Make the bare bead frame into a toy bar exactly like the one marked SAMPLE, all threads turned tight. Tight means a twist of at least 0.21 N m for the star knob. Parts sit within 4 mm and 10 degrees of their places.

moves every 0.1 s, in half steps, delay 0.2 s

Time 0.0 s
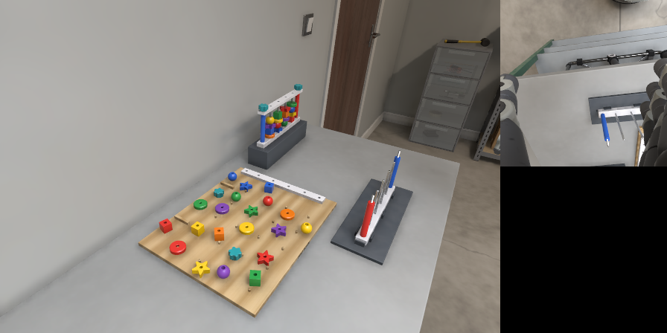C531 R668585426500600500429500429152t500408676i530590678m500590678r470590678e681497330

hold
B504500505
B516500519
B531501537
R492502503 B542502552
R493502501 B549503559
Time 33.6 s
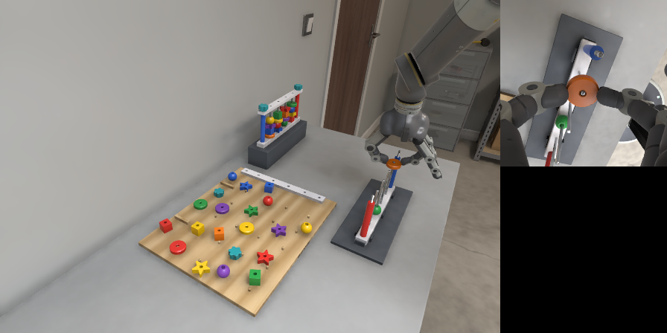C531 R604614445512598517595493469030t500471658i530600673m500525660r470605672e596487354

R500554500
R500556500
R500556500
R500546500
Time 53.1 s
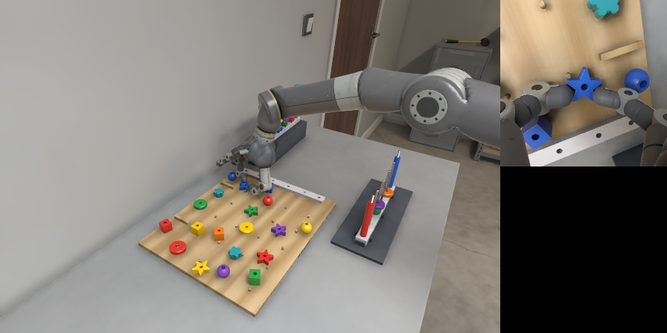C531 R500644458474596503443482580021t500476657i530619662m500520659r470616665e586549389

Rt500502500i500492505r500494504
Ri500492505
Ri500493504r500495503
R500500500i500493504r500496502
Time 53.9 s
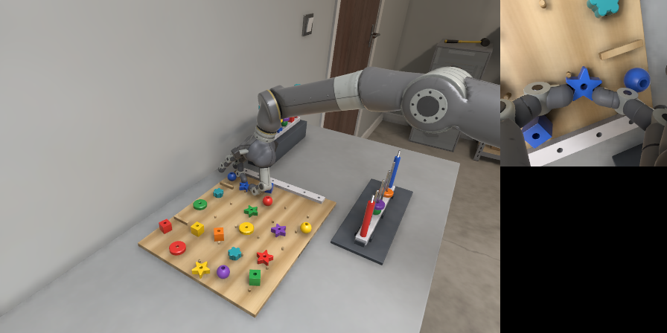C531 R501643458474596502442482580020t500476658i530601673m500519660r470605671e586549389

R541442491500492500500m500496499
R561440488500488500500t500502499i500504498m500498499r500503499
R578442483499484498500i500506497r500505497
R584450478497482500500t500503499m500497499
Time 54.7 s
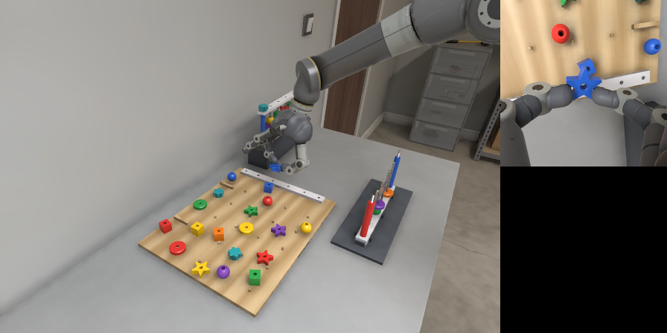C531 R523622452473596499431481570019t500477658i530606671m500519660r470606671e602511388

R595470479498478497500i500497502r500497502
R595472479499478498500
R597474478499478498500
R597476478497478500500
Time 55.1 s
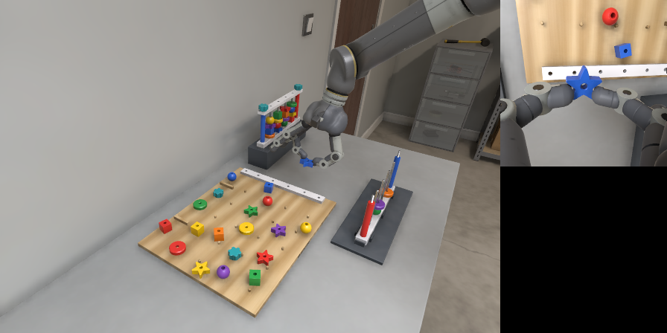C531 R546614447474596494420482557019t500477658i530602673m500519660r470602673e616496386

R597480478497480500500
R597484478499480498500
R597486478499480498500
R597490478498482497500
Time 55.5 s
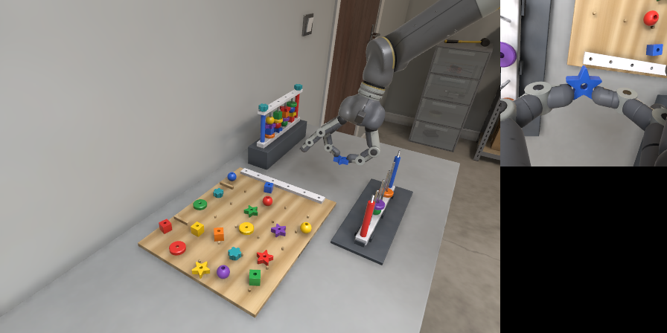C531 R568609441475596490412481543019t500477658i530601673m500519660r470601673e630486382

R597498478498484497500
R584508481497486500500
R560518486e534498501
R535520493499496498500
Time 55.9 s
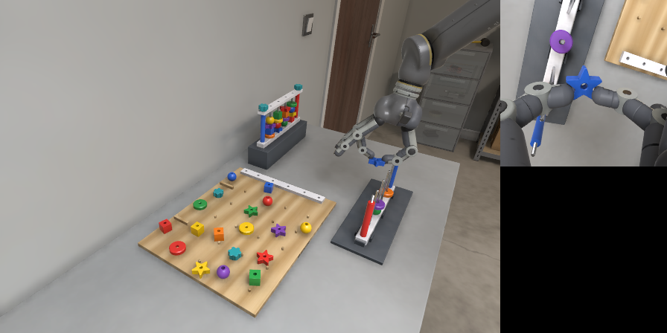C531 R589607436477596487407482531019t500477658i530601673m500519660r470601673e641480377

Rt500503498i500499500r500499500
R500502500t500502499i500502499m500497499r500502498
Ri500506497r500506497
R501500502i500507496r500507496
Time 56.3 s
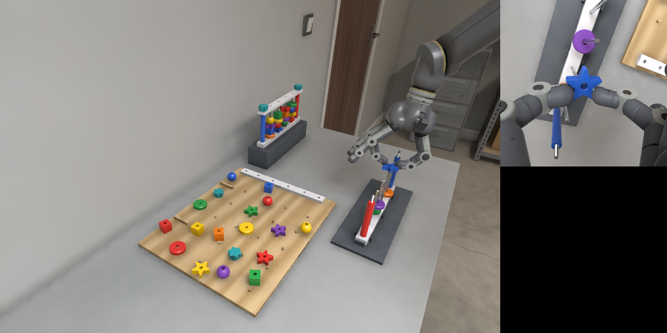C531 R596610435477596486406482528019t500477658i530600674m500519660r470600674e646479378

Ri500506496r500506497
hold
hold
Ri500502499r500501499
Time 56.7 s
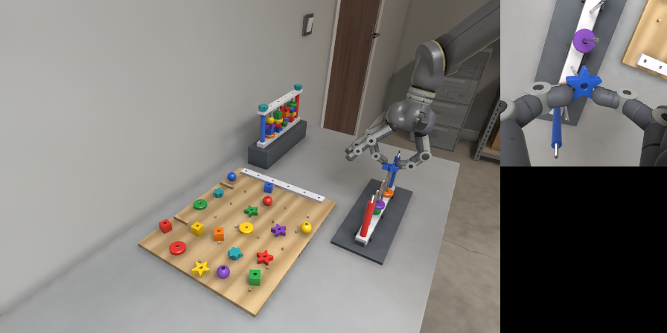C531 R596610435478596486406482528019t500477658i530607670m500519660r470607670e646480378

R501502502502500499500
R502502503503500498500
R502500503503500498500
R501500502
R502502499
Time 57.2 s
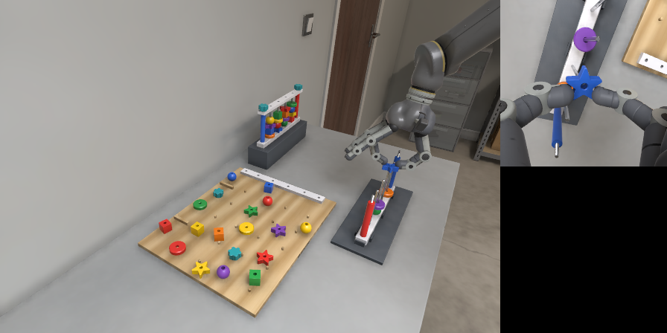C531 R596611435478597486406483528019t500477658i530611668m500519660r470609668e645479378

hold
R500502500
R500504500
R500508500
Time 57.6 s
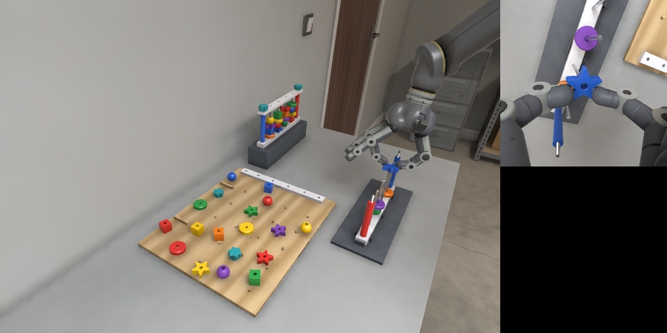C531 R596611435479597487405483528019t500477658i530611668m500519660r470610668e645479377

R500510500
R500510500
hold
hold
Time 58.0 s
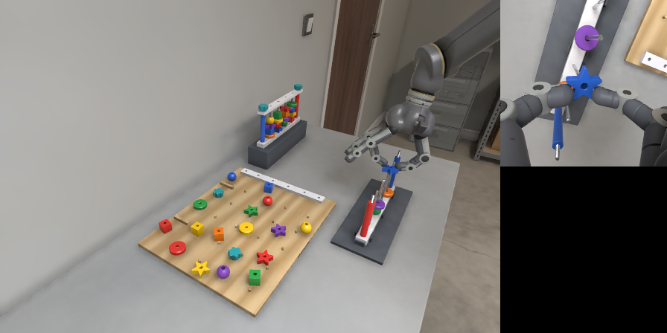C531 R596612435479597487405483528019t500477658i530611668m500519660r470610668e645480378

hold
hold
hold
R500516500
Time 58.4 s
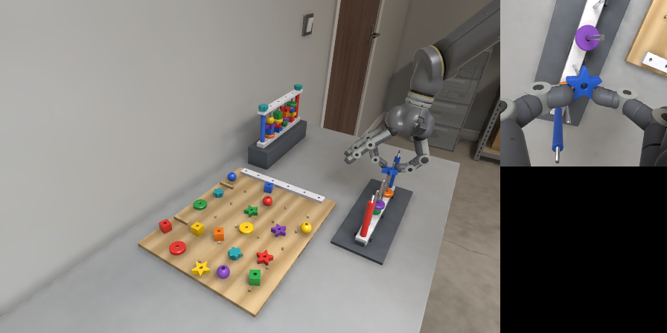C531 R596613435479597487405483528019t500477658i530611668m500519660r470610668e645480379

R500534500
R500548500
R500556500
R500560500
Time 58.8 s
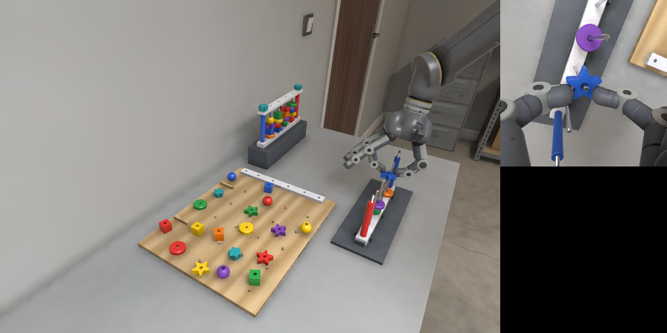C531 R596618435479597487405483528019t500477658i530611668m500519660r470610668e645482381

R500558500
R500548500
R500536500i500499500
R499520498t500501500i500499500m500499500
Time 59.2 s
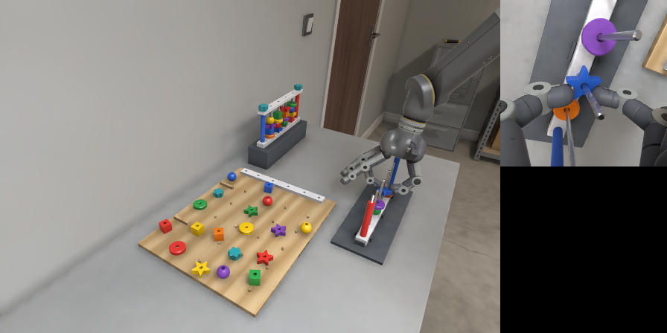C531 R596631435479597487405484528019t500477658i530611668m500519660r470610668e643488388

R499508498t500499500i500501500m500501500
Rt500497500m500502500
Rt500496500m500504500
Rt500495500i500505496m500506500r500506496
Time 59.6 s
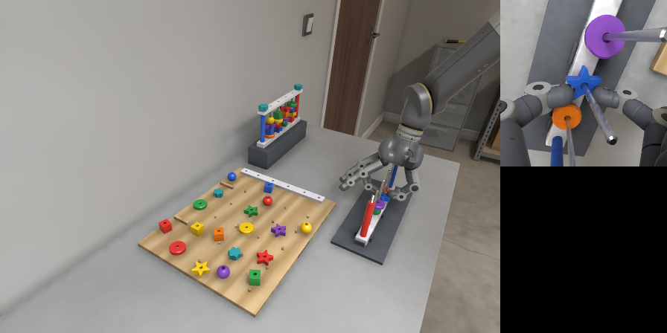C531 R596635435479597487405483528020t500477658i530611668m500520660r470610668e643491391

Ri500509493r500510493
Ri500510492r500511492
Ri500508494r500508493
R502496499i500505496r500505496
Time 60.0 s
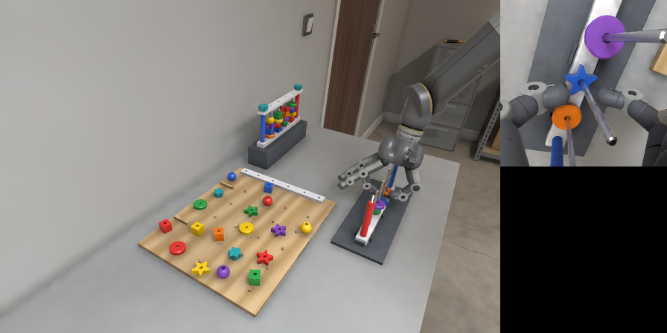C531 R596635435479597487405483528030t500472658i530618663m500525660r470617663e643491391

R502476499r500503497
R500454500i500501499r500502498
R500428500i500501499r500501499
R500412500t500497500m500504500
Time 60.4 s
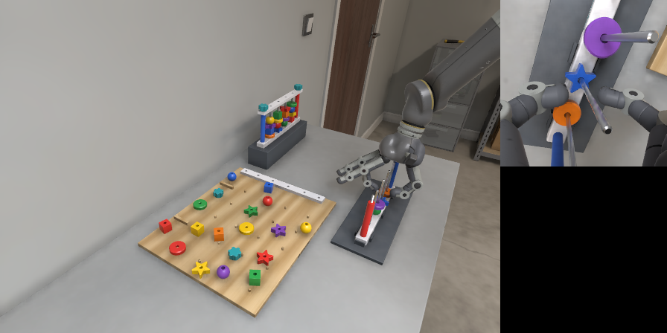C531 R596631435479597487406483528031t500471658i530624658m500526660r470623658e643490389

R493404501
R477410500500498500500
R443434501500494500500
R411464503499490498500
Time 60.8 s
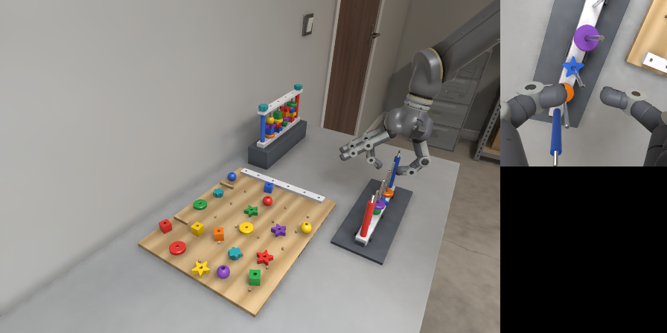C531 R595612435479597488406483528037t500469658i530624657m500529660r470625657e645481379

R396490503499488498500
R394506501500488500500
R396516500502486499500
R396522503502486499500
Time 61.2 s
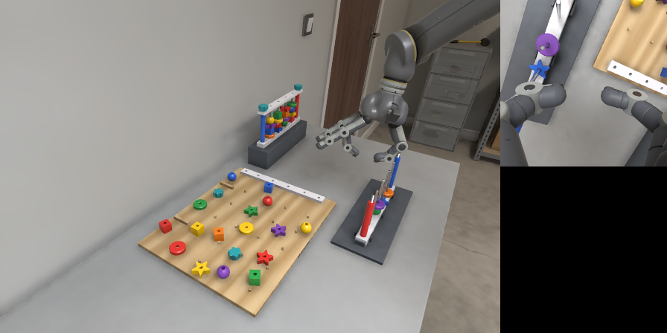C531 R576605436481597486404484521038t500468658i530624657m500530660r470625657e638481378

R396528503500486500500
R400532502501486502500
R403536502503486500500
R403540502503486500500
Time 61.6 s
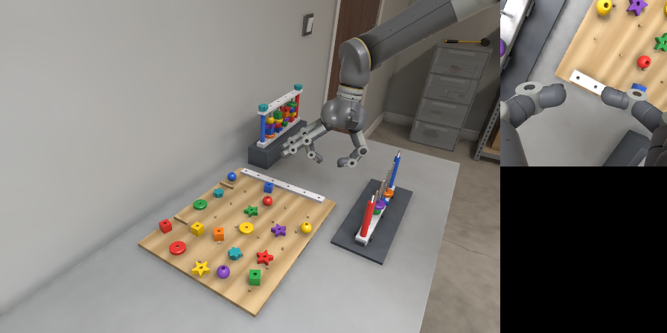C531 R553611436484597484402485510038t500468658i530624657m500530660r470625657e624491384

R403546502503486500500
R407550501503488500500
R413556502502488503500
R421562503502488503500
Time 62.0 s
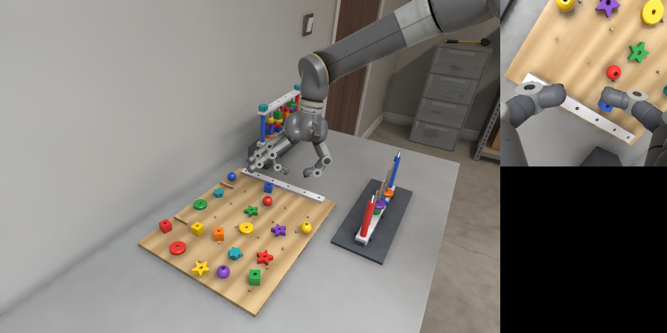C531 R531620436486598483401486499038t500468658i530624657m500530660r470625657e609506389

R446558502
R470548500503498500500
R490526503
hold
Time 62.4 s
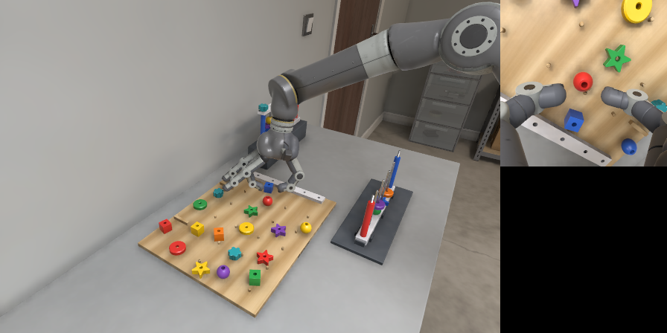C531 R517632436487598483401486492038t500468658i530624657m500530660r470625657e596524391

hold
hold
hold
hold
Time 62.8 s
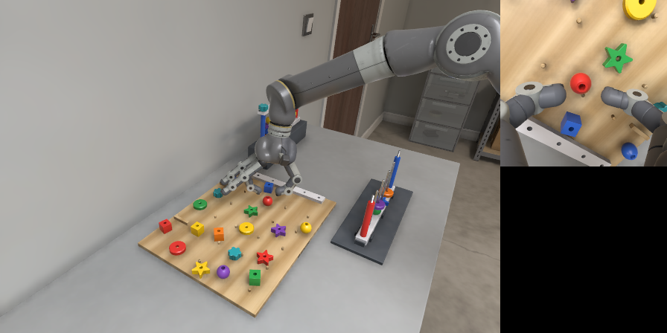C531 R515635436487598484401486492038t500468658i530624657m500530660r470625657e595527391

R500510500
R499520498498498501500
R497528500
R498528501
R499526498
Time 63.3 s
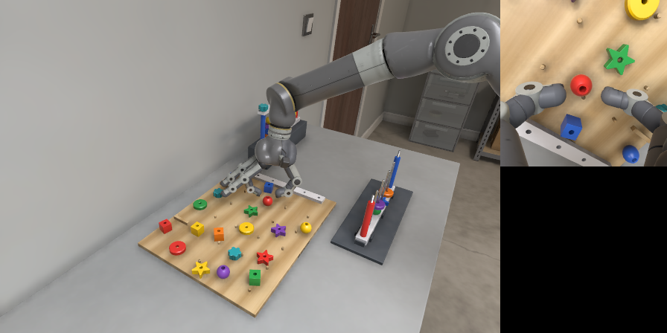C531 R515637436487598483401485491038t500468658i530624657m500530660r470625657e595528392

R500518500t500506500m500495500
R500510500t500512500m500488500
Rt500502499m500498499
R500502500t500502499i500498501m500497498r500498502
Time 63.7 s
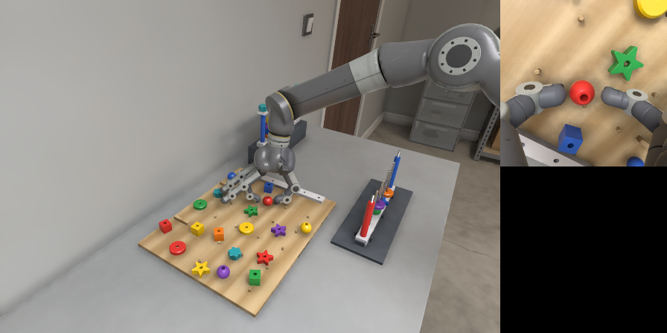C531 R515643436487598483402485491036t500469658i530624657m500529660r470625657e594532392

Rt500503498i500495504m500495497r500493506
Rt500506497i500493506m500492496r500493506
Ri500492506m500493497r500492506
Rt500506498i500492506m500493497r500492506
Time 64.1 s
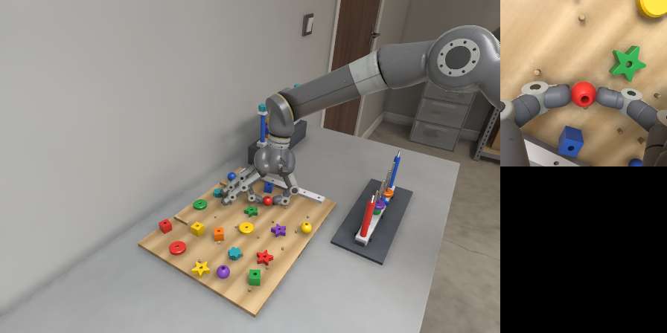C531 R515643436487598483402485491025t500475658i530622659m500523659r470622659e594533392

Ri500492506r500492506
Ri500492505r500492505
Ri500492505m500492498r500492505
Ri500492505r500492505
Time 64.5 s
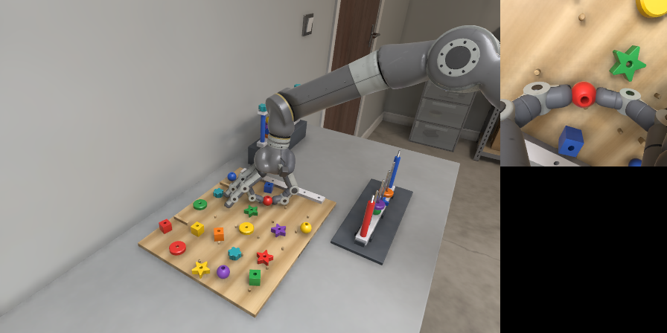C531 R515643436487598483402485491022t500476657i530613667m500522658r470612667e594533392

R500496500t500506498i500492505r500492505
R502490499i500492504m500491497r500493504
R504474499
R510456500500502500500
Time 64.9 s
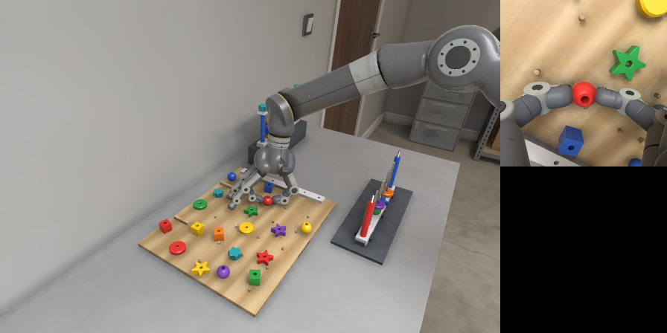C531 R515643436487598483402485491022t500476658i530603673m500522659r470602673e594532392

R532440498500510500500i500497501m500491496r500498500
R559432497500516500500
R580434499500522500500r500498501
R590444496499524498500
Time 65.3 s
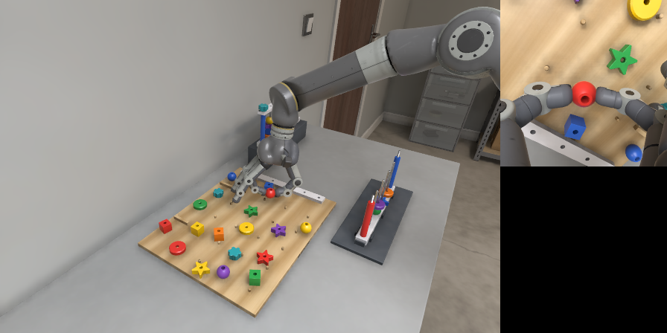C531 R518635436486598484401485494022t500477658i530596676m500522659r470598675e597523391

R595456495499526498500
R598460495499526498500
R600464496499528498500
R599468497499528498500
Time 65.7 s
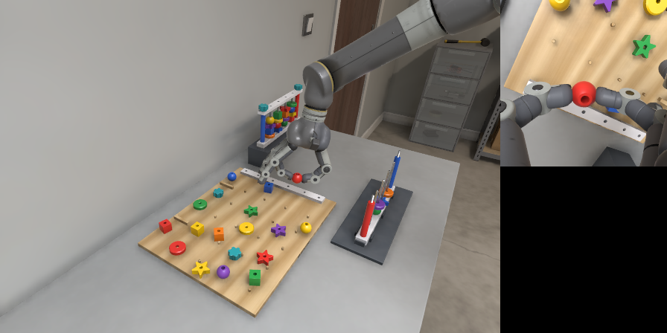C531 R535623435483598487402485510022t500477658i530595676m500522659r470596676e612502388

R599472494499528498500
R600474496497528500500
R603476496497526500500
R603480496499524498500
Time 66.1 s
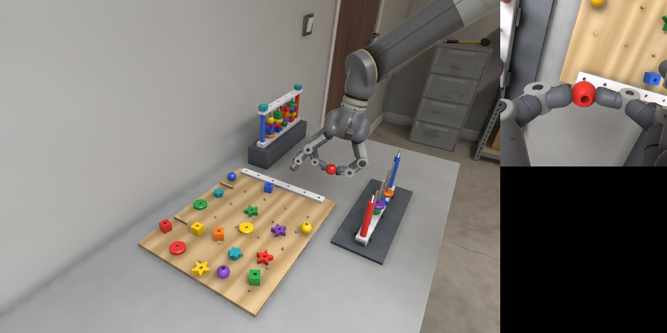C531 R560615435481598491407485534022t500477658i530595676m500522659r470596676e625487381

R600484496499524498500
R596488496499522498500
R579496497499514498500
R554504498499506498500
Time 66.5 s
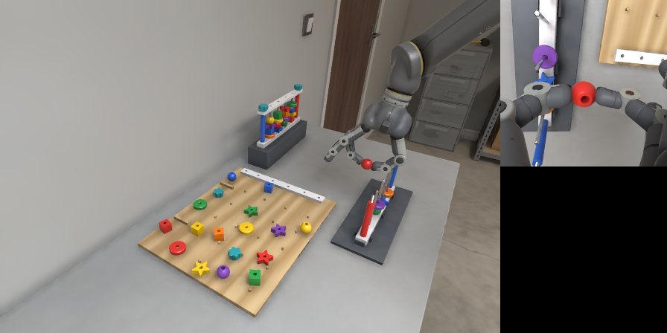C531 R582610434479598495416484551022t500477658i530595676m500522659r470596676e637478374

R526504498
R507502499
hold
hold
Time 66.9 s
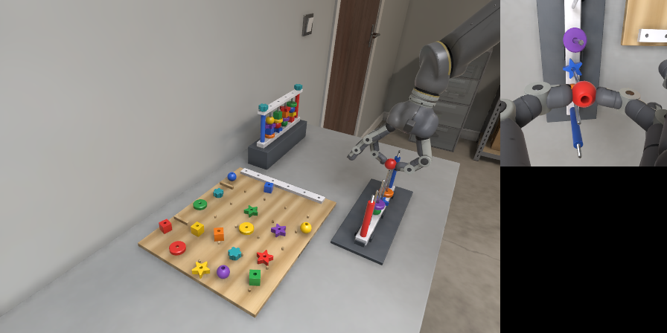C531 R595610433479598496420485557022t500477658i530595676m500522659r470596676e642475371

hold
hold
R502500499500502497500
R502502499498502494500
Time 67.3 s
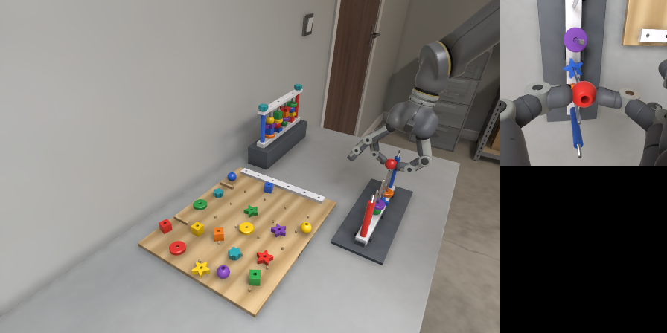C531 R595610433479598496419485557022t500477658i530595676m500522659r470596676e642475371

R500502500497500492500
R501502502498500494500
R500502500498500497500
R502504499
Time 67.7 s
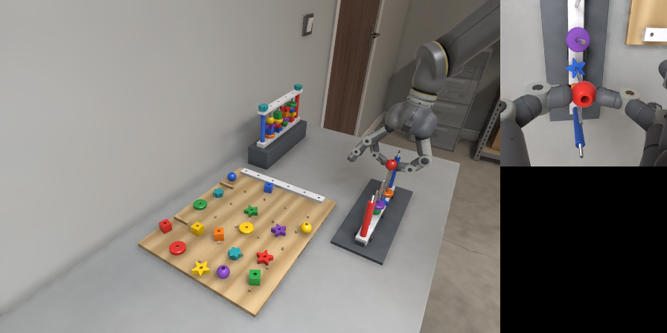C531 R596610433483598495419489558022t500477658i530595676m500522659r470596676e640476371

R500506500
R500506500
R500506500
R500508500
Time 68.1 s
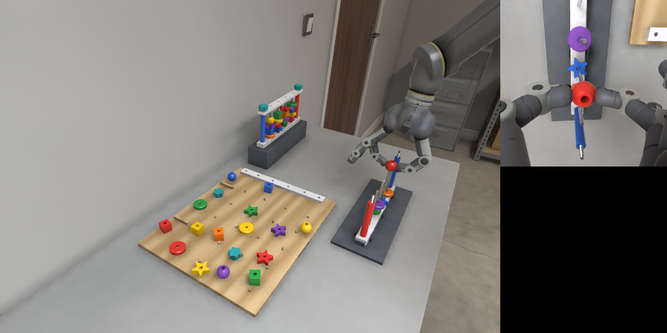C531 R596611433484599494419491558022t500477658i530595676m500522659r470596676e639477372

R500510500
R499512498
R499522498
R500536500
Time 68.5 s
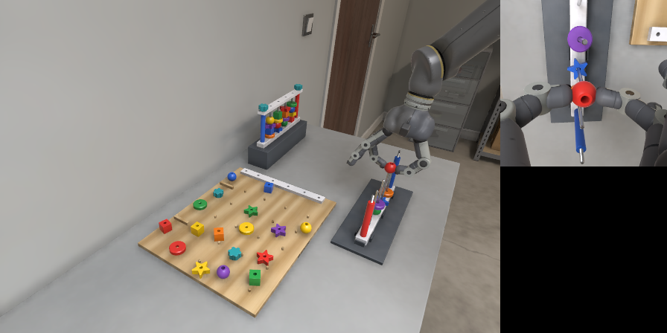C531 R596613433484599494419491558022t500477658i530595676m500522659r470596676e639477373

R500550500
R500556500
R500558500
R500556500
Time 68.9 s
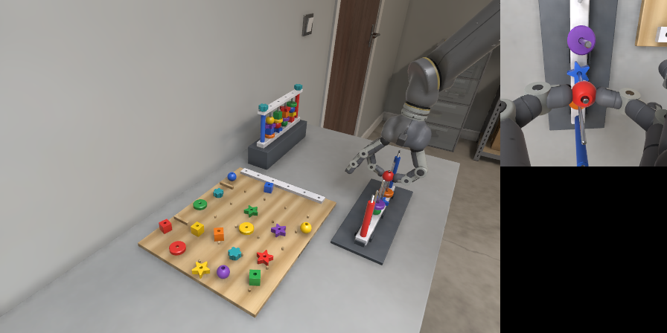C531 R596621433484599493419491558022t500477658i530595676m500522659r470596676e638481378

R500548500
R500536500t500505498m500493497r500499500
R500520500t500502499m500498499r500499500
Rt500499500m500501500r500501500
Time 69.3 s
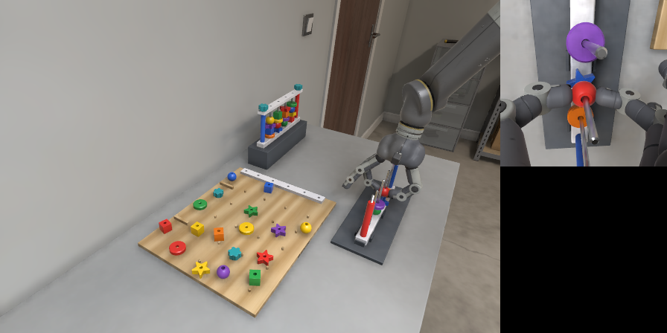C531 R596632433484599493419491558022t500477658i530595676m500522659r470596676e636487385

Rt500498500m500502500r500501500
Rt500496500m500503500
Rt500495500m500504500
Rt500493500i500514493m500505500r500514492
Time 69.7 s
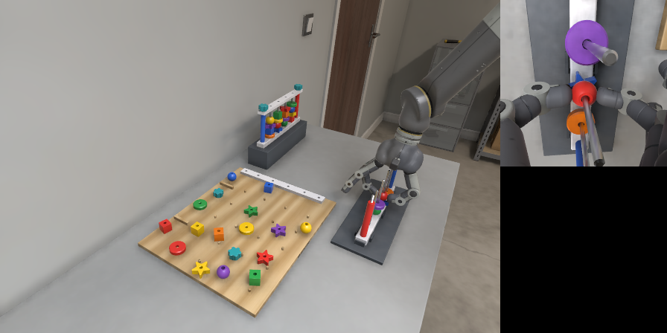C531 R596636433484599494419491558025t500475658i530595676m500524660r470596676e635488386

Ri500520489r500521487
Ri500520488r500520487
R500498500i500515489r500515489
R500480500i500510492r500509493
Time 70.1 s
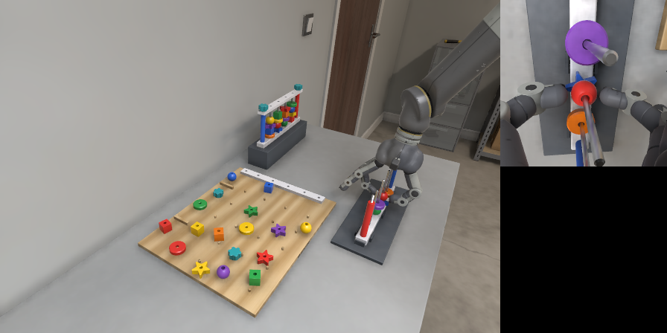C531 R596636433484599494419491558036t500469658i530607670m500529660r470608670e635488386

R500458500i500507494r500506495
R500432500
R499416498t500497500m500504500e518458455
R493410498r500501499
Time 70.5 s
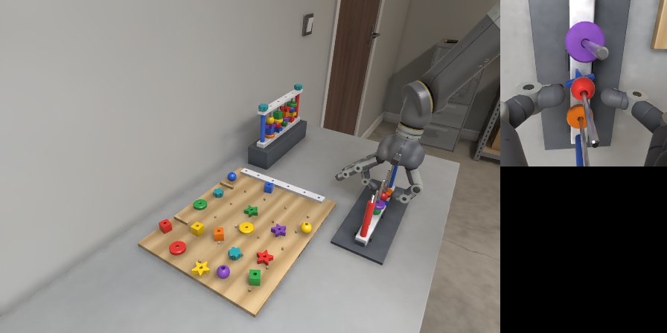C531 R595633433484599494419491558039t500468658i530621660m500530660r470622659e636486383

R482418496i500501499
R450442488500506500500
R418468480498512501500
R402488475498516501500
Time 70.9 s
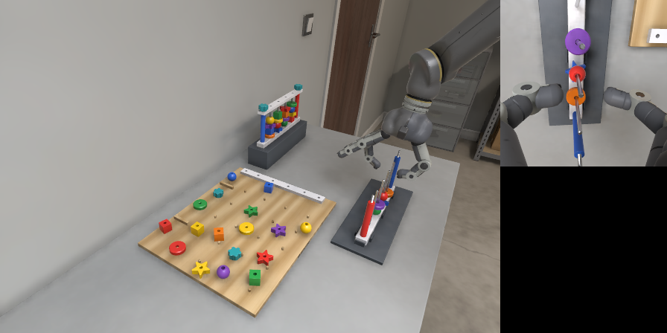C531 R594612433484599494419490558044t500465658i530624657m500533660r470624657e639477373

R402498475498518501500
R403502476500518503500
R403506476500518503500
R402510475500520503500
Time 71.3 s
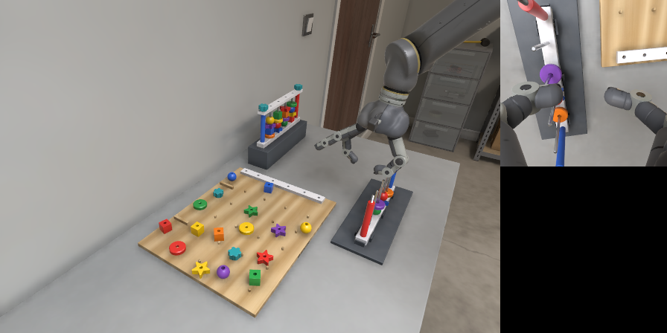C531 R577608428483598495425490566045t500465658i530625657m500533660r470624657e631477369

R403512476500522503500
R405514475501522504500
R405516475501520504500
R405518475501520504500
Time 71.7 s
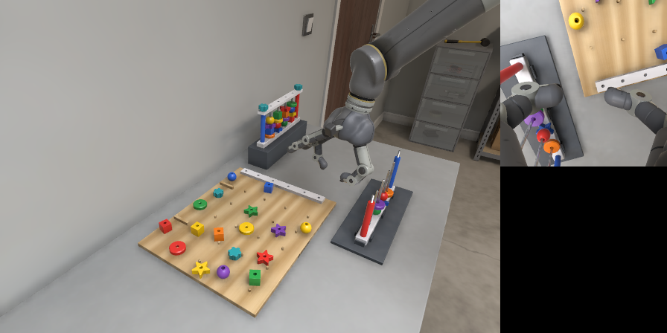C531 R555610423481598497437490577045t500465658i530625657m500533660r470624657e619481369

R405522475501522502500
R406526477501520502500
R408530476501520504500
R412536477501520504500
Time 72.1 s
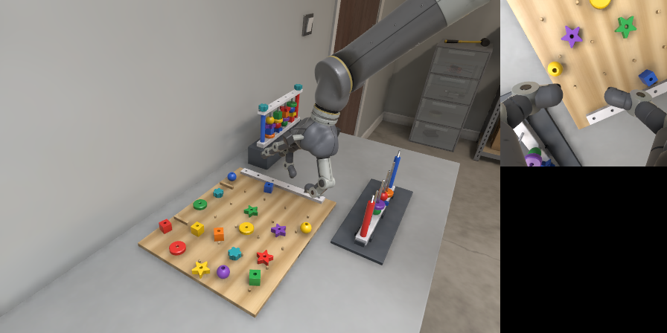C531 R531614417480598501453489587045t500465658i530625657m500534660r470624657e606487366

R414542481502518503500
R418552480502516503500
R431558483502516503500
R456556489
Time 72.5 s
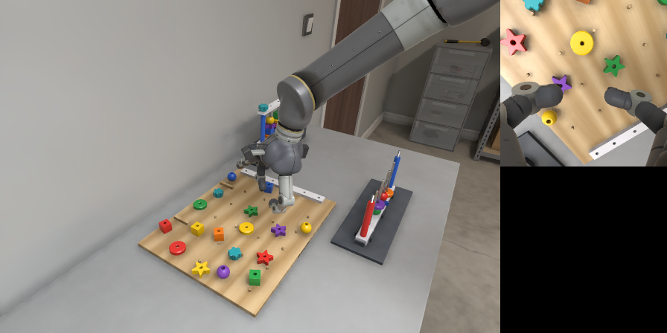C531 R511622412478598504466488593045t500465658i530625657m500534660r470624657e591497363

R479546496501504502500
R494524499
R500506500
hold
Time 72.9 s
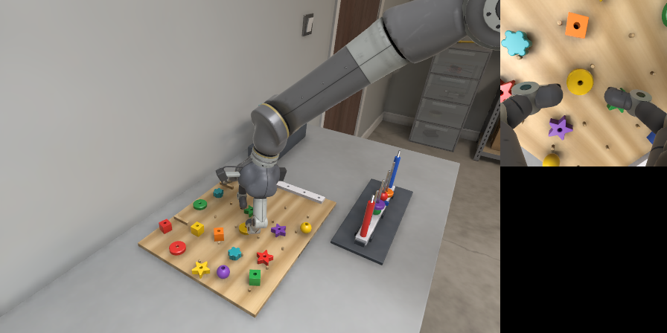C531 R500634409478597507474488596045t500465658i530625657m500534660r470624657e581508361

hold
hold
R501512502
R503522500
